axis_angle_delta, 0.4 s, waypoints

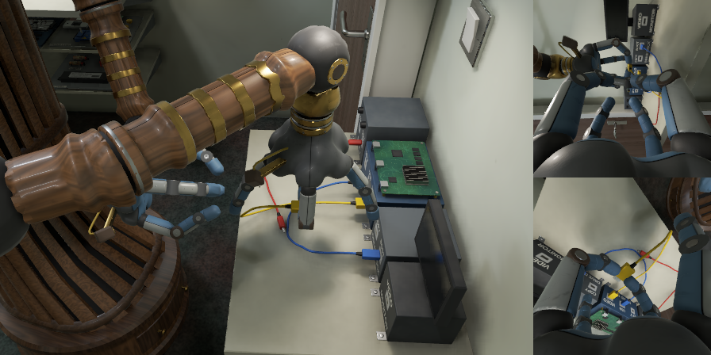R 729 -150 100, 0 0 -100, -26 96 0, 15, tips 0 -17 161, 116 0 177, 0 17 161, -115 0 177. L 580 -190 138, 96 26 -4, 16 -70 -70, 48, tips 0 34 178, 33 0 179, 0 -34 179, -34 0 179. Camera 832 -670 679, -22 69 -69, 95 31 0

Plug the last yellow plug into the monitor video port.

right position: 0.0 0.0 0.1; gripper: 0.0; thumb: 0.0 1.0 -0.7; index: 0.0 0.0 0.0; middle: 0.0 -1.7 -1.2; ring: 0.0 0.0 0.0
left position: 5.7 1.9 0.0; rotation: 0.89 -0.11 0.43 1.0; gripper: 4.5; thumb: 0.0 -0.2 0.0; index: -0.2 0.0 0.0; middle: 0.0 0.2 0.0; ring: 0.3 0.0 0.0
